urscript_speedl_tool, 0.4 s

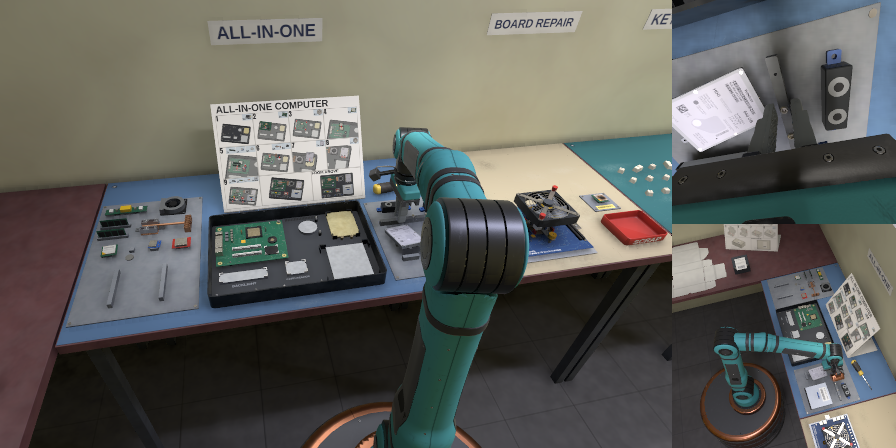R 205 757 927, 0 100 -1, -21 1 98, 18. Camera 786, 2 65 76, 100 -3 0

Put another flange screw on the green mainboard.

speedl(in_tool([0.001, 0.000, 0.001, -0.01, 0.00, 0.00]), a=5)
rq_move(232)
